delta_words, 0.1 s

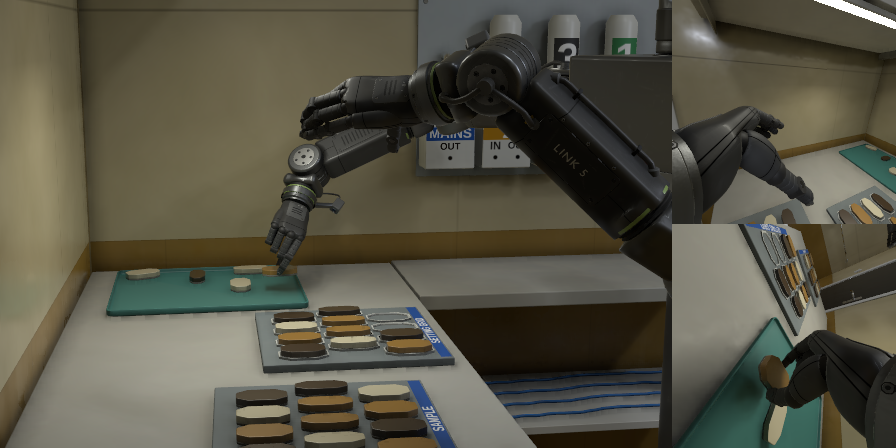R -101 407 1732, -40 92 -3, 8 0 -100, 20, tips 12 17 105, 12 62 105, 5 36 58, -8 34 52, -17 33 47. L 18 104 1098, -30 62 73, 94 33 11, 81, tips 13 10 103, 18 -89 104, 3 -89 105, -11 -90 102, -24 -88 86. Base. Camera 1256, 0 19 98, 100 0 0

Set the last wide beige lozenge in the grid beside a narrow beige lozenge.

R right 32 up 13 near 45 ccw 1 tipright 2 close 15t501512498i501489498m500500498r500500499l500500498 L right 0 tipaway 0 B500500500
